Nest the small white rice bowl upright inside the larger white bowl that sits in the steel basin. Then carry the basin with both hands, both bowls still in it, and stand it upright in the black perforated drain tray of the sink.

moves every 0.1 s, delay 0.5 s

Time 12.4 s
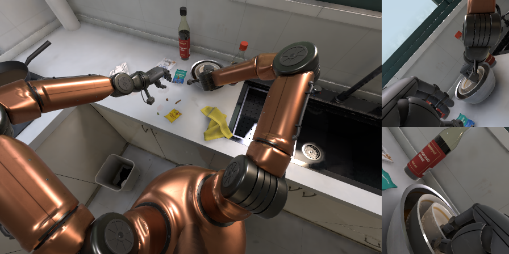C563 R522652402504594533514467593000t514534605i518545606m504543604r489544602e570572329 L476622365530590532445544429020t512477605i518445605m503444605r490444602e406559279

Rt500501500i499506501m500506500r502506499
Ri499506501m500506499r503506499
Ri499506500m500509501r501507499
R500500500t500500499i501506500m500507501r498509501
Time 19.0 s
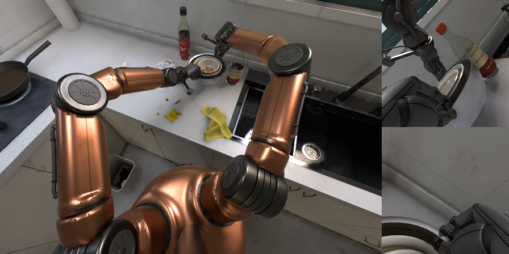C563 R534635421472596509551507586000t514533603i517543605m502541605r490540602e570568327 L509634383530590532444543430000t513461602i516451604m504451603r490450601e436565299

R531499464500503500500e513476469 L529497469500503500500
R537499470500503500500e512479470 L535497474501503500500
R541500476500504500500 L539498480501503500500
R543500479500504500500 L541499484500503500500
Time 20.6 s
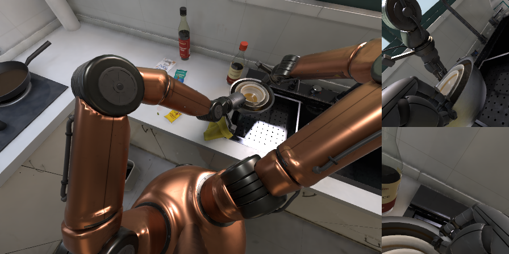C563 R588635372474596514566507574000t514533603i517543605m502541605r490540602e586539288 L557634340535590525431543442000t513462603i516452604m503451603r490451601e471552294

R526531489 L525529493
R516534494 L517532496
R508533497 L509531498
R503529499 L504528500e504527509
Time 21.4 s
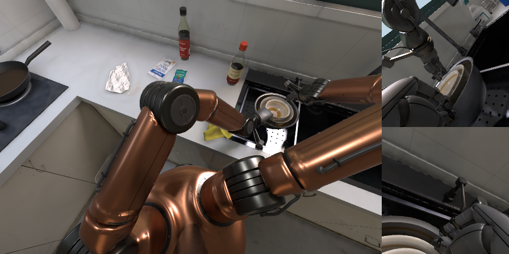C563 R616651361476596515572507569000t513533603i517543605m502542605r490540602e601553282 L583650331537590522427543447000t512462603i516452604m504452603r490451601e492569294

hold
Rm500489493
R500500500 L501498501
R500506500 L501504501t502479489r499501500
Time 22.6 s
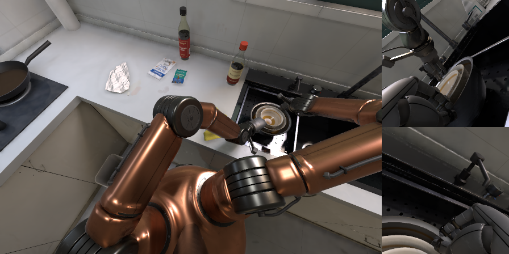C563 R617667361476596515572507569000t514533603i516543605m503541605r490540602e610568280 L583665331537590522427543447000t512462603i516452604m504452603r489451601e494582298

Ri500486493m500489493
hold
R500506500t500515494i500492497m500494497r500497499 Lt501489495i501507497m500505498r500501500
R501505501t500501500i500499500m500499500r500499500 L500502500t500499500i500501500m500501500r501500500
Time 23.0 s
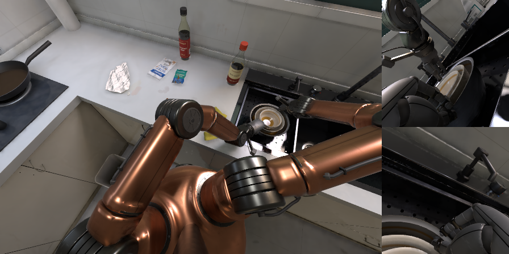C563 R617669362476596516572507569000t514533603i516543605m504541605r490540602e611570281 L584668331538590523427544447000t512462603i516452604m504451603r489451601e494584298

R502505501t500498500i500502500m500502500r500502500 L499503499t500502500i500498500m500498500r500498500
R502505502t500496500i500504500m500504500r500503499 L498503499t500504500i499496500m500496500r500496500
R502504502t499491500i500512501m501510500r500513500 Lt500511501i500494500m500493501r500495500
R502504502t498490500i500511500m500511500 L499502499t500512501i501493500m500491502r500494500
R502504502t497489500i500508500m500510500r501508500 L499502499t500510501m500489502
R502504501t497489501r500506500 L499501499t500506501i501499501m500489503r500499501
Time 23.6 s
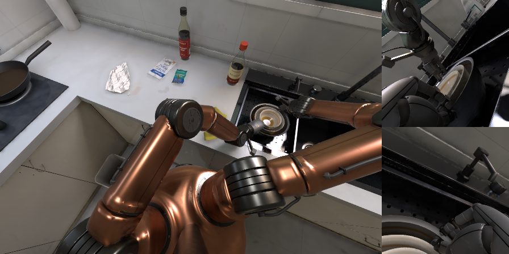C563 R617669362476596516572507569000t514531604i517544605m504542605r489540602e610570281 L584667331538590523427544448000t512462603i517450605m503451603r489450601e494584299

Rt497489501m499503500 L499501500i501502501m500488503
R500503500i501500500 Lm500489503
R500498500t498490501 L500495501i500502500m500489503r501501500
R500487501 L500483500m500488503
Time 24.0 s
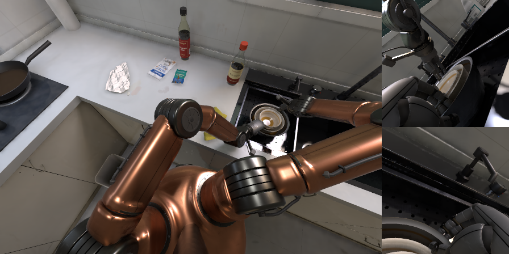C563 R618669362476596515572507569014t514526603i517553605m504551605r489551602e610569282 L583668330538590523427544447015t512472604i517443605m504447603r489444601e494583299

R500473501 L498469498i500502500m500489503r501502499
R499460499t500495501e482463500 L493457495i500501500m500494502r500501500
R498455496t501505500 L488454491m500508499
R497457494t501508500 L486457488m500512499
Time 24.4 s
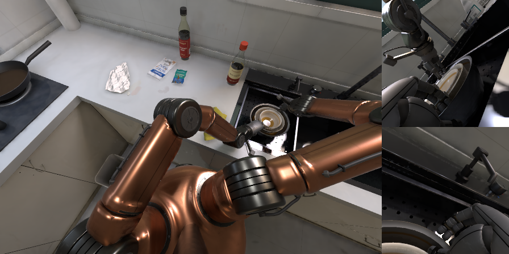C563 R619668363476596515572507569021t512522603i517555605m504555605r489556602e609569283 L582668330538590523427544447021t512477605i518443606m504443604r489443603e493583299

R496463493t501508500 L485464488m500511498
R495469493t501505500e471468503 L486470489
R496477495e478478501 L490479492
R499488498e489490500 L495490496
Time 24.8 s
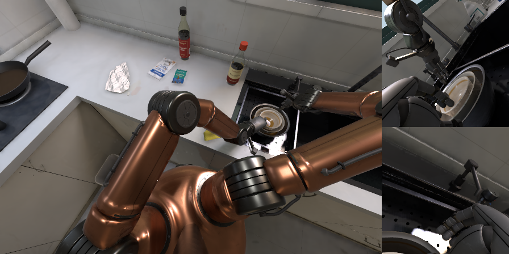C563 R618656362476596515572507569029t511514605i518555605m503556605r489556602e602554283 L580654328537590523427544447026t512477605i518445606m504432607r490444602e489568296

hold
hold
hold
hold
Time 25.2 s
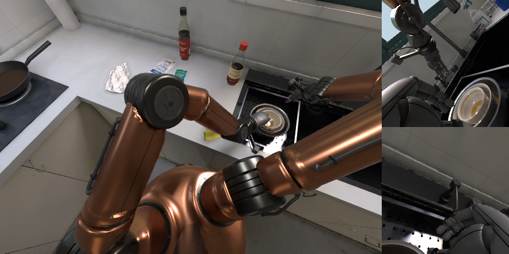C563 R617641360476596516572507569021t512522605i518555605m503556605r489556602e590541284 L574640323537590523427544448020t512477605i518445606m504444605r490444602e484555292

hold
hold
hold
hold
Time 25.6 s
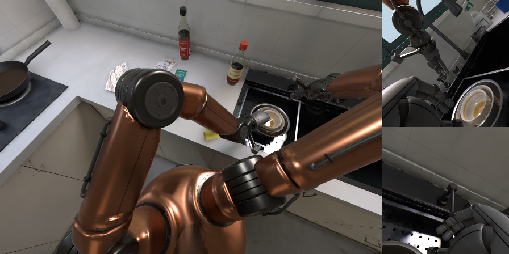C563 R617640359476596515572507569020t513523605i518555605m503556605r489556602e589540284 L573638323537590523427544447020t512477605i518445606m504444605r490444602e483554291

hold
hold
hold
L500499500
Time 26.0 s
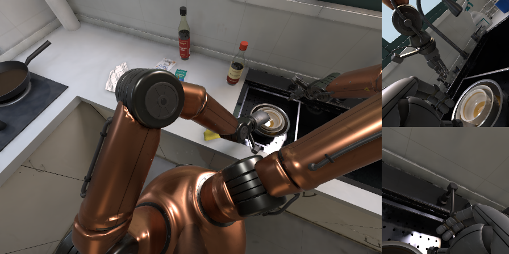C563 R617640359476596515572507569020t513523605i518555605m503556605r489556602e589540284 L573638323537590523427544447020t512477605i518445606m504444605r490444602e483555291

hold
hold
hold
hold
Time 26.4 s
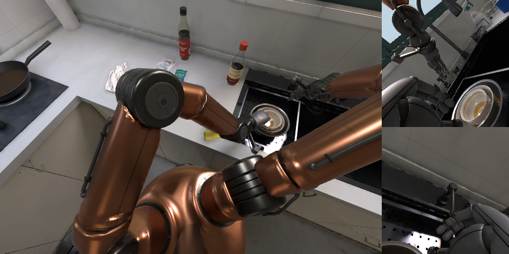C563 R617640359476596515572507569020t513523605i518555605m503556605r489556602e589540284 L573638323537590523427544447020t512477605i518445606m504444605r490444602e483555291

done
